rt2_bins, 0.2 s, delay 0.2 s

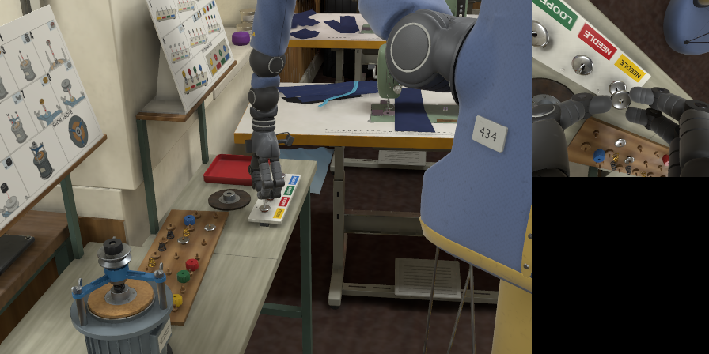R 47 -780 68, 13 10 -99, 29 95 14, 20, tips 0 -23 158, 15 21 161, -15 18 160. Base. Camera 1063 538 936, -55 -71 -44, -78 63 -4

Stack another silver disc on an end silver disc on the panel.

0 128 128 124 128 128 128 247 128 128 128 128 128 128 128 128 128 128 128 128
